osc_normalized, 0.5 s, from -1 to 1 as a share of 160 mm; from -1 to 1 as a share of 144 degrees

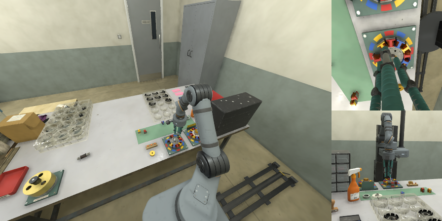R 516 -165 97, 3 0 -100, -82 -57 -2, 33. Base. Camera 19 137 821, 71 -28 -64, -37 -93 0

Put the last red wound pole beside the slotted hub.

[0.427, 0.525, 0.011, -0.001, 0.004, 0.081, 0.44, 0.000, 0.000, 0.000]
